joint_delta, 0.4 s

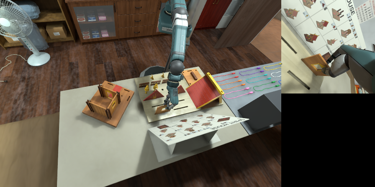R joints -95 80 31 28 -28, -15 805 918, 27 14 -95, -47 88 0, 4, tips 15 32 124, 16 60 125, 6 44 74. Torso joints 708. Base. Camera 112 1197 1588, 5 -55 -84, -97 -21 8

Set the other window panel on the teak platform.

R500500500500500496t500504500i501492500m500500499
